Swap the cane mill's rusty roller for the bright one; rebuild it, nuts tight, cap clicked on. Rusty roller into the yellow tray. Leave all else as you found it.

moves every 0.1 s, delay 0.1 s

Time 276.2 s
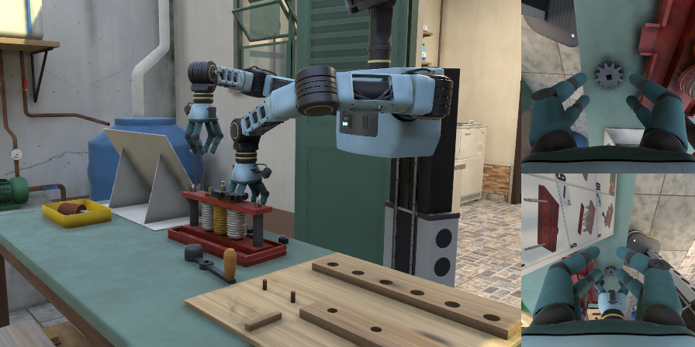C509 R461535604500600500573500569020t519482631i519518631m481518631r481482631e499484671 L493575574501600500428500431056t518536631i519464631m481464631r481536631e535494514

L501509499
hold
L502500500
hold
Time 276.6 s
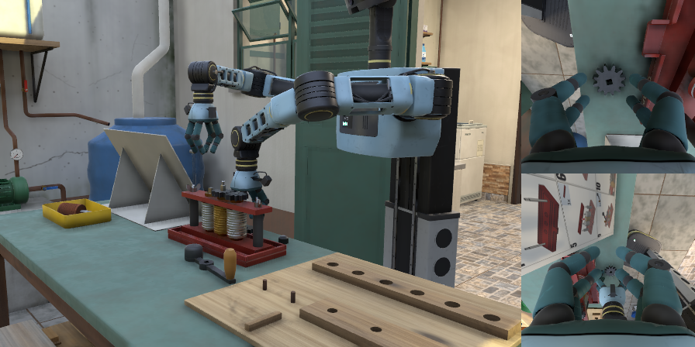C509 R461535604500600500573500569020t519482631i519518631m481518631r481482631e499484671 L493579574500600500427500432056t518536631i519464631m481464631r481536631e535497515

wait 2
L501500499
L501507498
L501515497
L502519497
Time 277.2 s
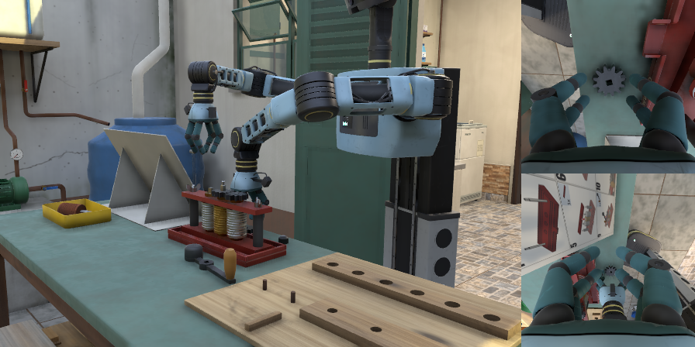C509 R461535604500600500573500569020t519482631i519518631m481518631r481482631e499484671 L493581574500600500427500432056t518536631i519464631m481464631r481536631e534497515

L501517498
L501510499
hold
hold
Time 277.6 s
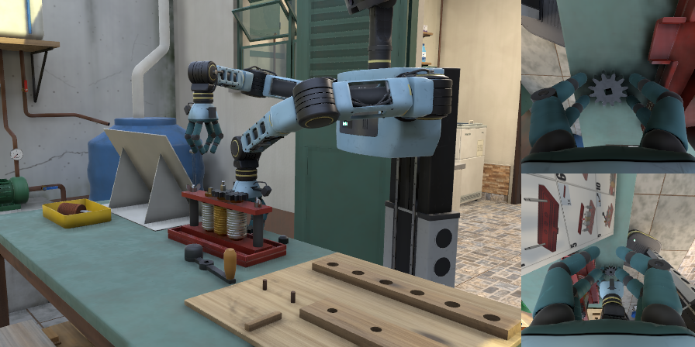C509 R461534604500600500573500569020t519482631i519518631m481518631r481482631e499484671 L493586573500600500427500432056t518536631i519464631m481464631r481536631e534500516

Lt500494500i500506500m500506500r500494500
L501499499t500488500i500512500m500512500r500488500
Li500512500r500488500
L501499499t500497500i500505500m500505500r500495500
Lt500494498i500512497m500511497r500489497
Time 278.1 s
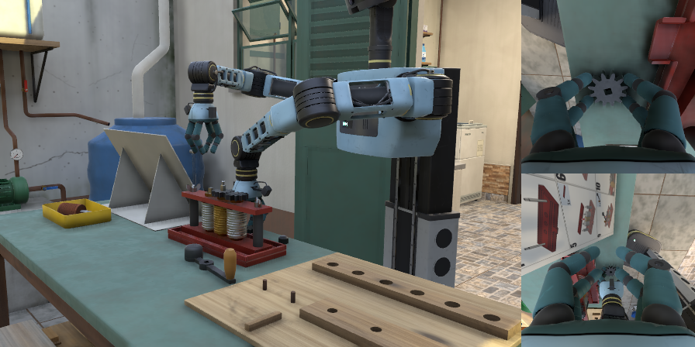C509 R461535604500600500573500569020t519482631i519518631m481518631r481482631e499484671 L493586573500600500427500432039t518527631i519472631m481472631r481528631e534500516

Lt500488496i500522493m500520494r500480494
Lt500486496i500523492m500521493r500478493
hold
Lt501490497i500519494m500516495r500483494
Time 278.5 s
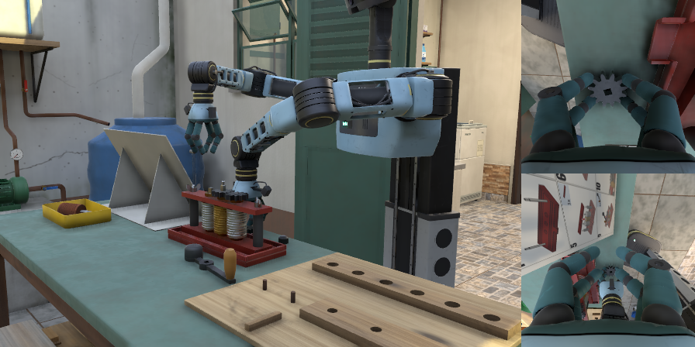C509 R461535604500600500573500569020t519482631i519518631m481518631r481482631e499484671 L493586573500600500427500432036t518525630i519473630m481475630r481526631e534500516

L502497500t501492498i500515496m500512497r500486496
L501485499
L500471498t500492498
L498456495
L495447493
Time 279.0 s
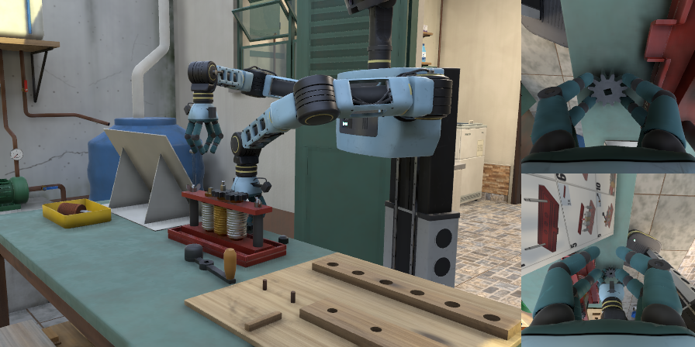C509 R461535604500600500573500569020t519482631i519518631m481518631r481482631e499484671 L493582573500600500427500432037t519526630i519473631m481474630r481526630e535498515

L491443487t500490498i500518495m500515496r500484496
L487443483t500489497i500520494m500517495r500481494
L482447477500501500500t500487496i500522493m500519494r500479493
L478451472
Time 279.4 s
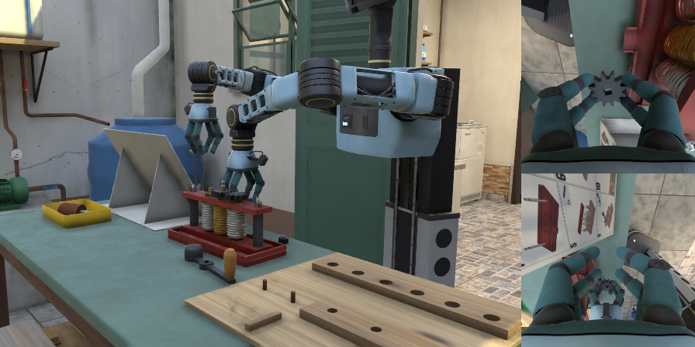C509 R461535604500600500573500569020t519482631i519518631m481518631r481482631e499484671 L490563569500600500427500432036t518526630i519473631m481474630r481526630e536489511

L473458467
L471466464
L471477464500500500500
L474488468
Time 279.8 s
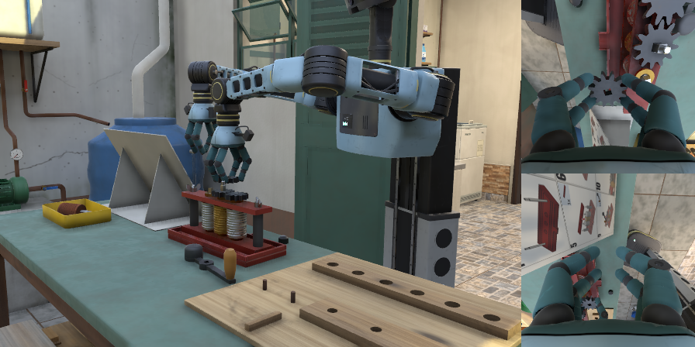C509 R461535604500600500573500569020t519482631i519518631m481518631r481482631e499484671 L481547558500600500427500432036t518525630i519473631m481474630r481526630e538484508

L481501476
L488509484
L495509492
hold
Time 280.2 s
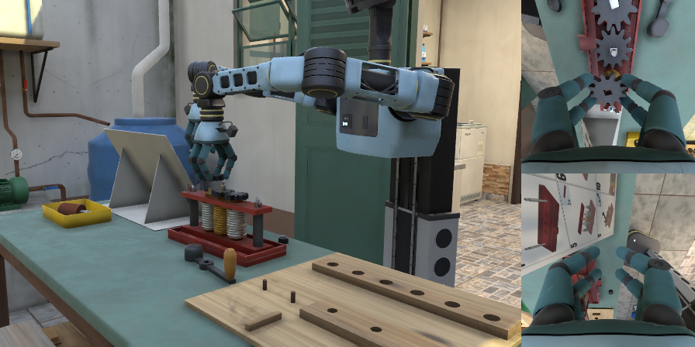C509 R461535604500600500573500569020t519482631i519518631m481518631r481482631e499484671 L472546549500600500426501432036t518525630i519473631m481474630r481526630e538485508

hold
L502499499
hold
L502500499
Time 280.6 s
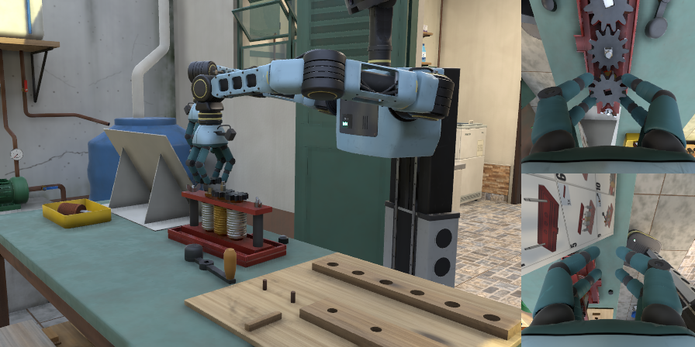C509 R461535604500600500573500569020t519482631i519518631m481518631r481482631e499484671 L472547548500600500426500432036t518525630i519473631m481474630r481526630e537486509

L502504499500502500500
L502508499500504500500
L501510499
L501510499
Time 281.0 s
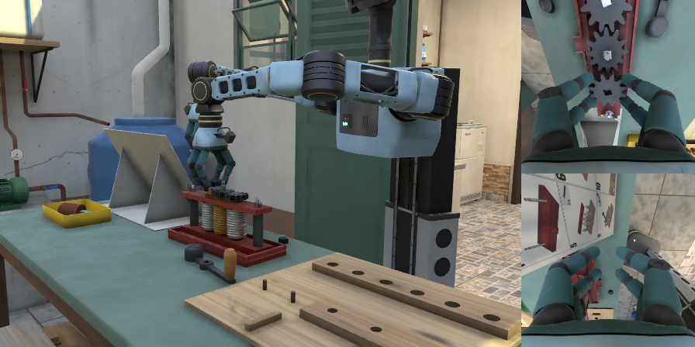C509 R461535604500600500573500569020t519482631i519518631m481518631r481482631e499484671 L472549548500600500425500434036t518525630i519473631m481474630r481526630e537486508

L501510499
L502510499
hold
hold
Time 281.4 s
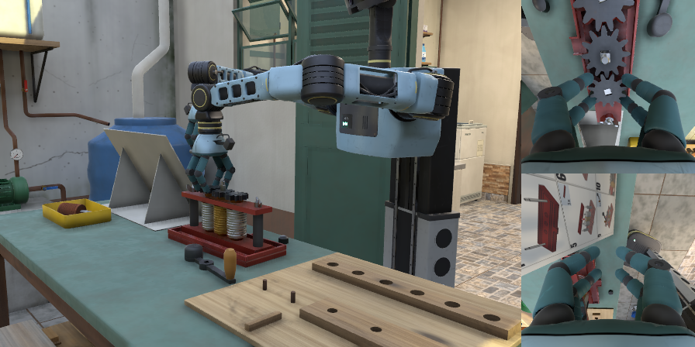C509 R461535604500600500573500569020t519482631i519518631m481518631r481482631e499484671 L472553548500600500424500435036t518525630i519473631m481474630r481526630e537489508

hold
Lt500491498i500518495m500515496r500484496
Lt500497500i500506499m500505499r500495499
Lt500501500i500499500m500499500r500501500
L502497499t500503500i500497500m500497500r500503500
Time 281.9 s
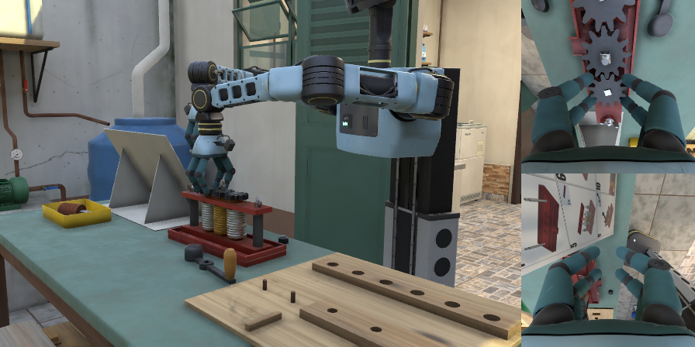C509 R461535604500600500573500569020t519482631i519518631m481518631r481482631e499484671 L472553548500600500424500435037t518526630i519473631m481474630r481527631e537489508

L502487499500502500500t500505500i500495500m500495500r500504500
L502475498500508500500t500509500i500492500m500491500r500508500
L502462491500523500500i500494500m500493500
L503457483500538500500
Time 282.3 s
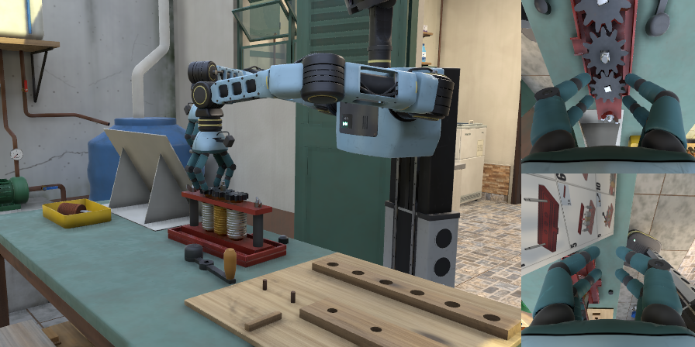C509 R461535604500600500573500569020t519482631i519518631m481518631r481482631e499484671 L472550548500600500422500437048t518532630i519468631m481469631r481531631e537487508

L505466471499550500500t500501500
L506483462499555500500t500500501
L506500459499556500500
L506511460499557500500
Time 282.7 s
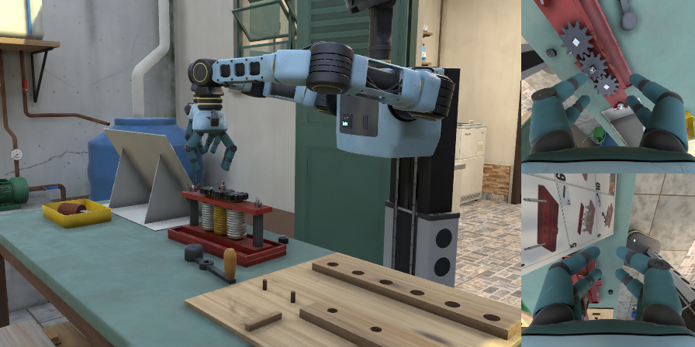C509 R461535604500600500573500569020t519482631i519518631m481518631r481482631e499484671 L473538540500600499401500486056t518536631i519464631m481465631r481536631e540483503

L506517464499557500500
L505519466499557501500e509509481
L505521469499557501500
L505521470499557501500
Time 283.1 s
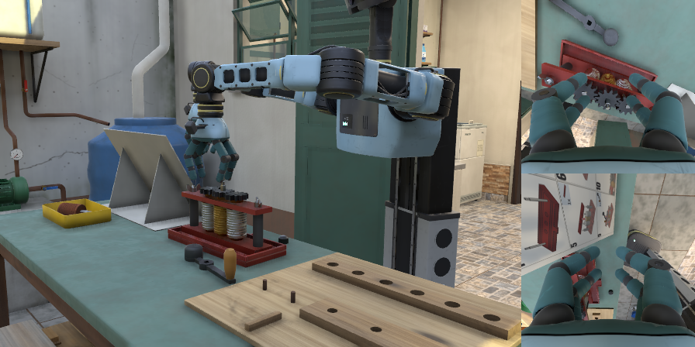C509 R461535604500600500573500569020t519482631i519518631m481518631r481482631e499484671 L474543526499600499415500553056t518536631i519464631m481465631r481536631e544486494

L505523471499557501500
L504524471499557501500
L504526471499557501500
L504528472500557501500
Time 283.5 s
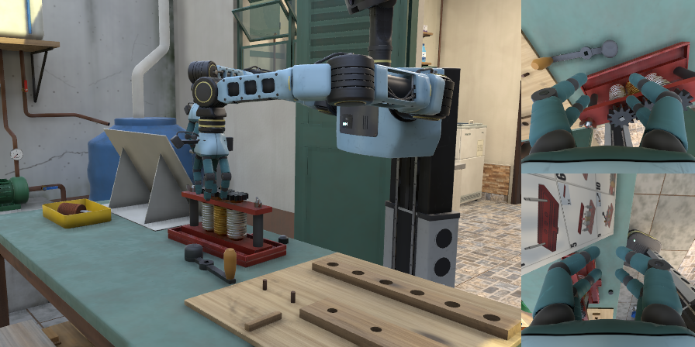C509 R461534604500600500573500569020t519482631i519518631m481518631r481482631e499484671 L475551516497600499469500595056t518536631i519464631m481465631r481536631e548490488

L505530472500557501500
L505532471500556502500
L505535471500554502500
L504537473501550501500
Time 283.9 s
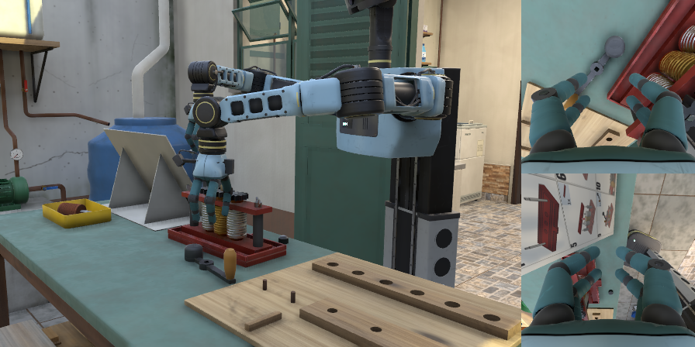C509 R461534604500600500573500569020t519482631i519518631m481518631r481482631e499484671 L476562506496600502538500593056t518536631i519464631m481465631r481536631e552496484

L503535479500540501500
L503529486500529501500
L502518493500517501500
hold
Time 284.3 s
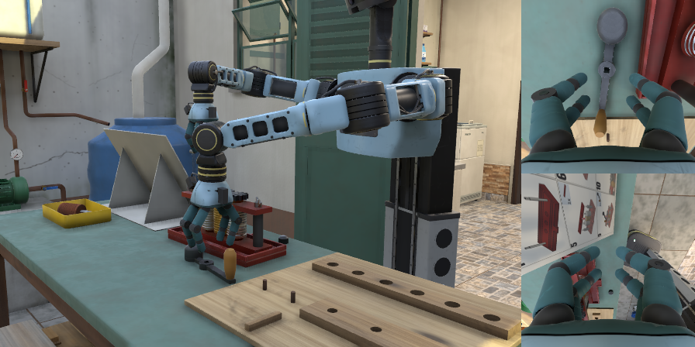C509 R461534604500600500573500569020t519482631i519518631m481518631r481482631e499484671 L477574498497600504579500561056t518536631i519464631m481465631r481536631e553503483

hold
hold
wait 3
L501499501
hold
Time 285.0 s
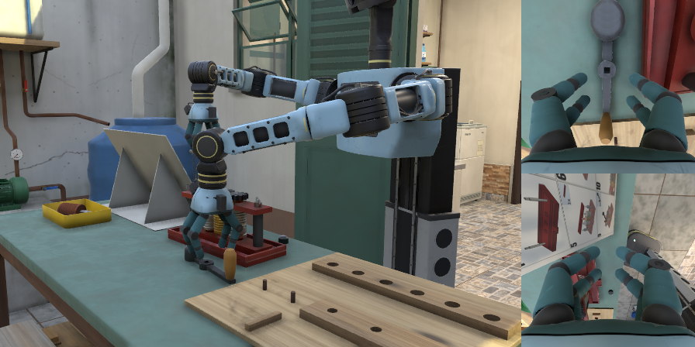C509 R461534604500600500573500569020t519482631i519518631m481518631r481482631e499484671 L477576497497600505583500556056t518536631i519464631m481465631r481536631e553504483

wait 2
L500506500500501500500t500495500i500505501m500505501r500495501
L500512499
L500517499t500495500i500505500m500505500r500495500
L500518499
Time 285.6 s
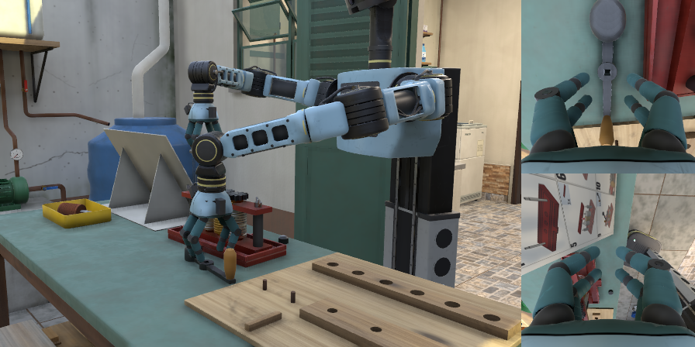C509 R461534604500600500573500569020t519482631i519518631m481518631r481482631e499484671 L477579497497600505583500555048t518532631i519468631m481468631r481532631e552505483

L501518500t500492499i500511498m500511498r500489498
L501516501t500496499i500506499m500506499r500494499
L502510500t500501500i500499500m500499500r500500501
Li500496501r500504501
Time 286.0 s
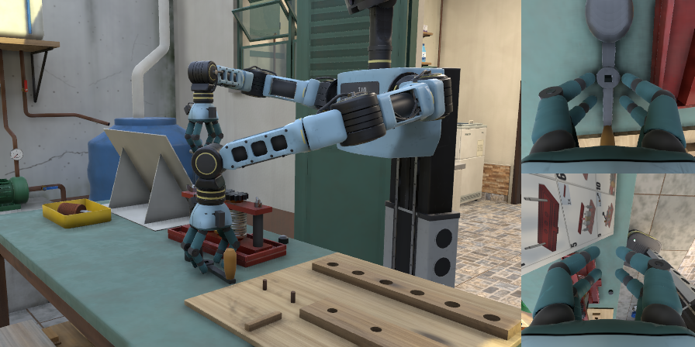C509 R461534604500600500573500569020t519482631i519518631m481518631r481482631e499484671 L476585497497600505583500555035t518526630i519475630m481475630r481525630e551508485

hold
Lm500497501r500504501
L501501500500501500500m500497501r500505501
hold
Lm500496501r500506501
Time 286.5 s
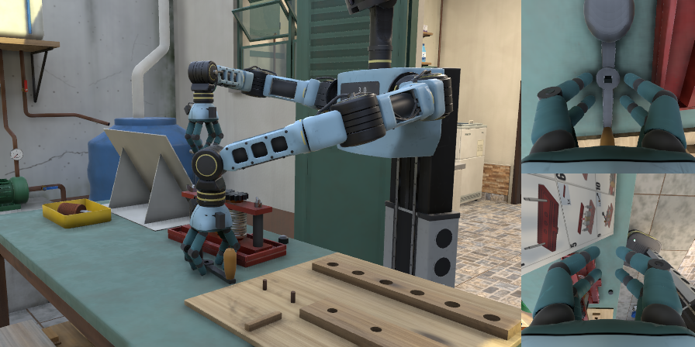C509 R461534604500600500573500569020t519482631i519518631m481518631r481482631e499484671 L476586497497600504583500555042t518529631i519471631m481473630r481526631e551508485

Lt500495500i500505500m500503501r500498501
L501500501m500504501r500496501
L501499501t500495500i500505500
Lt500495500i500505500m500505500r500494500
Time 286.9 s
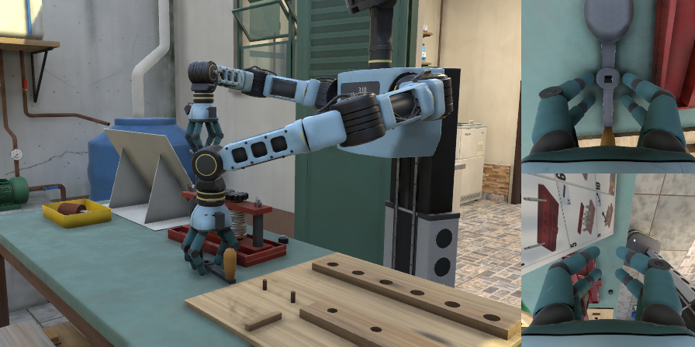C509 R461534604500600500573500569020t519482631i519518631m481518631r481482631e499484671 L476585497497600504584500555035t518526631i519475631m481473631r481527631e551508486

Lt500495500i500505500m500506500r500494500
L502500500t500495500i500505500m500506500r500494500
Lt500501500i500500499m500506500r500494500
Lt500501500m500506500r500494500
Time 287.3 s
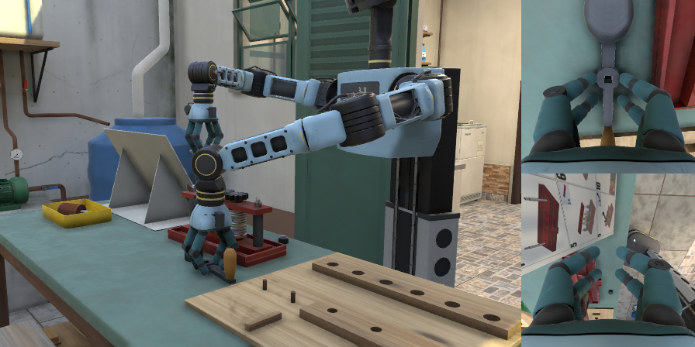C509 R461535604500600500573500569020t519482631i519518631m481518631r481482631e499484671 L476585497497600504584500555028t518522631i519478632m481478632r481521632e551508485

Lm500506500r500494500
Lm500506500r500494500
Li500499500m500506499r500494499
Lt500492498i500509498m500510496r500490496
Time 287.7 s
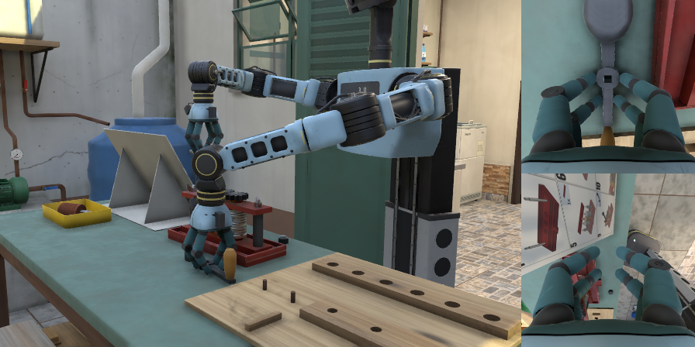C509 R461534604500600500573500569020t519482631i519518631m481518631r481482631e499484671 L476585497497600504584500555030t518523631i519477631m481484632r481515632e551508485

Lt500479491i500530487m500529483r500471483
Lt500468483i500544472m500543467r500458467
Lt500466480i500547467m500545462r500455462
Lt500468481i500546467r500456463
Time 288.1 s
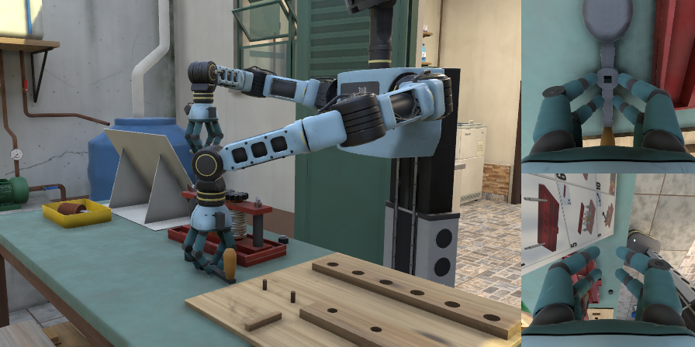C509 R461535604500600500573500569020t519482631i519518631m481518631r481482631e499484671 L476585497497600504584500555024t518519630i519479630m481487630r481512630e551508485

L501496500500499500500
L501483501500494500500
L501467502500488500500t500468482
L502449506500477500500e505473492
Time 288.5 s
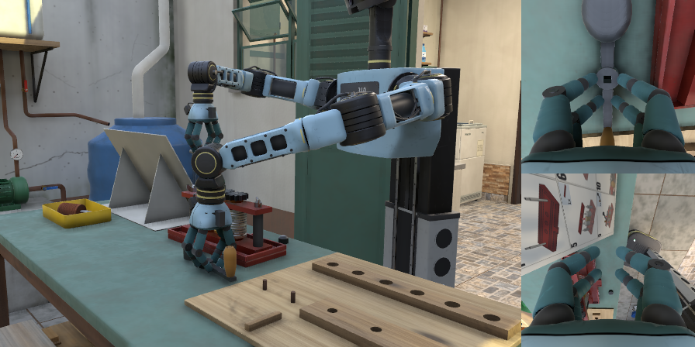C509 R461535604500600500573500569020t519482631i519518631m481518631r481482631e499484671 L476583497497600504582500558024t518519630i519479630m481487631r481512630e551508485

L504437510500466501500
L505435516500458500500
L505439522501454500500
L505447529501452500500
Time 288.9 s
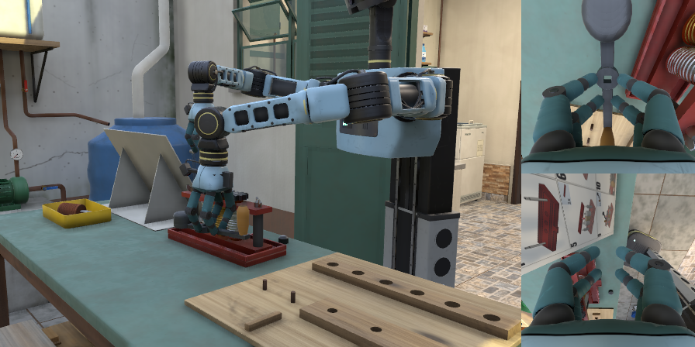C509 R461534604500600500573500569020t519482631i519518631m481518631r481482631e499484671 L477563501495600502552500586024t518519630i519479630m481487631r481512630e554498481

L506454534500452500500
L507461541500452500500
L508466546500452500500
L509473552500452500500e487483518
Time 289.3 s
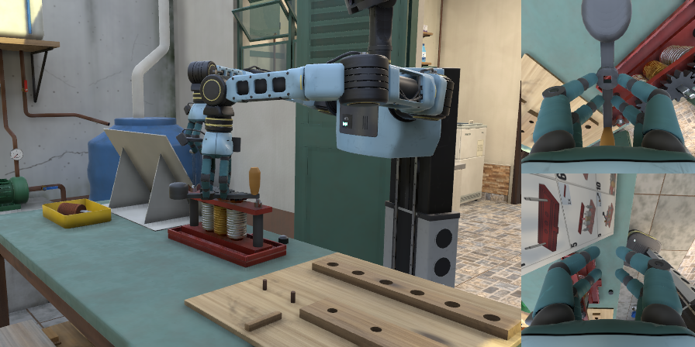C509 R461535604500600500573500569020t519482631i519518631m481518631r481482631e499484671 L479547513495600499495500600024t518519630i519479630m481487631r481512630e553490483

L510479556500453500500e484485522
L510486556501458500500e483487524
L510492552501465500500e484490524
L508496542500475500500
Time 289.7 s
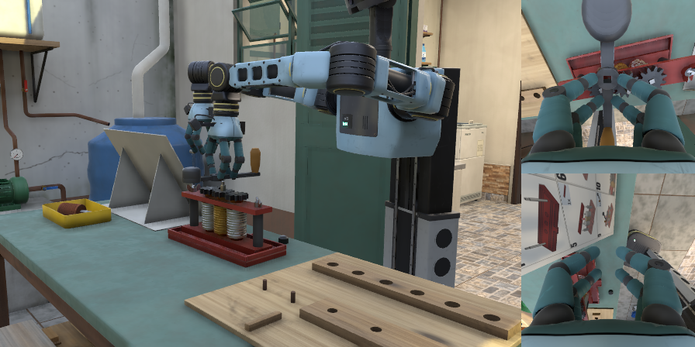C509 R461534604500600500573500569020t519482631i519518631m481518631r481482631e499484671 L482541532496600497444500583024t518519630i519479630m481487631r481512630e548484489

L507499532500483500500i500547466r500457464
L504499518
L503499508
hold
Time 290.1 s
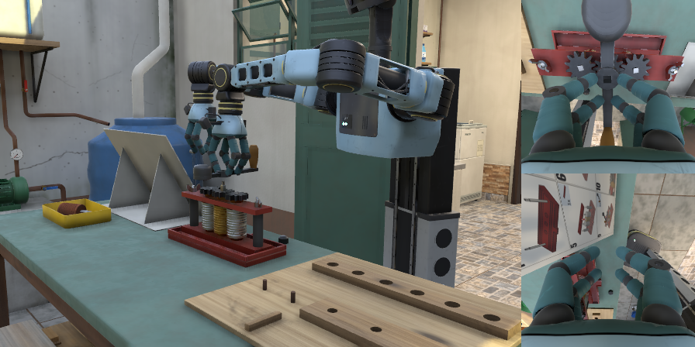C509 R461535604500600500573500569020t519482631i519518631m481518631r481482631e499484671 L483541543497600496429500570024t518519630i519479630m481487631r481512630e544482496

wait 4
L502498499
hold
hold
hold
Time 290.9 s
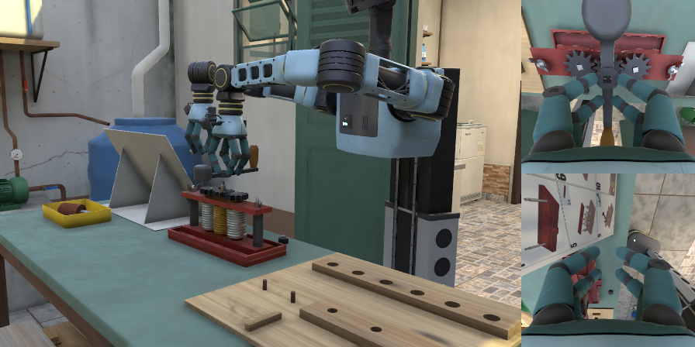C509 R461535604500600500573500569020t519482631i519518631m481518631r481482631e499484671 L483541543497600496429500570024t518519630i519479630m481487631r481512630e544482496

L501502499
L501505499500501499500
L501509499
L501510500t501469483i500547465
